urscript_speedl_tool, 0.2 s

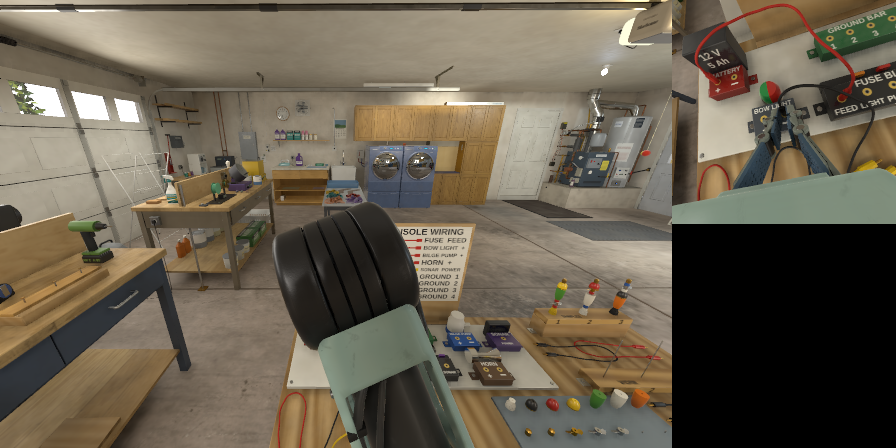R 63 617 519, 1 78 63, 100 1 -2, 11. Base. Camera 684, 0 34 94, 100 0 0

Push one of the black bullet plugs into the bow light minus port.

speedl(in_tool([-0.004, 0.000, 0.006, 0.00, 0.00, 0.00]), a=5)
rq_move(255)
set_base([0.000, 0.000, 0.00])
